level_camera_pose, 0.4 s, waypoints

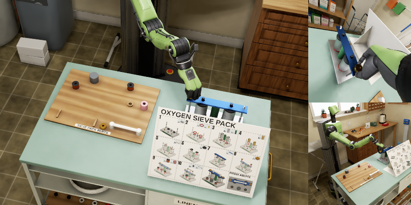R 215 1347 1142, 0 100 0, 50 0 -87, 13, tips 12 27 125, 19 65 126, 7 45 70, -10 42 62. Base. Camera 1500, 3 78 63, 100 -4 0
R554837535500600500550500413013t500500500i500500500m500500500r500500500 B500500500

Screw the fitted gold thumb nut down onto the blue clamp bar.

R554836536500600500549500413018t506496500i495506500m500500499r500500499
